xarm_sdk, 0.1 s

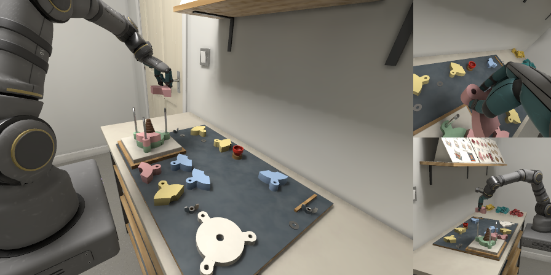R 450 282 262, 21 12 -97, 49 -87 0, 7, tips 13 26 104, 13 54 105, 6 38 53. Base. Camera 169 -379 409, 53 72 -45, 82 -57 5
arm.set_servo_cartesian([450.5, 282.2, 262.5, -179.8, -14.3, 29.4])
arm.set_gripper_position(76)
arm.move_thumb(13.1, 26.0, 104.0)
arm.move_index(12.6, 53.9, 105.1)
arm.move_middle(5.6, 37.8, 52.9)
base.move(0.0, 0.0, 0.0)

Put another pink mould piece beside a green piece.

arm.set_servo_cartesian([441.7, 287.6, 236.7, -179.9, -13.1, 11.6])
arm.set_gripper_position(0)
arm.move_thumb(16.2, 55.1, 90.9)
arm.move_index(18.6, 25.5, 91.2)
arm.move_middle(5.6, 37.8, 52.8)
base.move(0.1, 0.0, 0.0)
